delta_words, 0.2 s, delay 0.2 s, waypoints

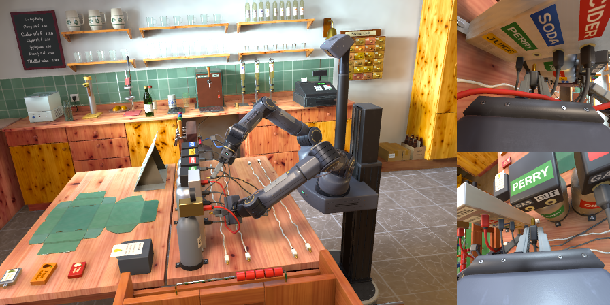R -96 594 1394, -54 75 -38, -8 41 91, 15. L -81 708 1265, -67 42 62, -7 -86 51, 15. Base. Camera 823, -2 33 94, 100 5 0

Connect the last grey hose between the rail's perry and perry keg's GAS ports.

R left 7 down 4 near 7 tipaway 0 close 15 L left 5 up 1 away 1 tipaway 1 cw 1 close 15 B500500500
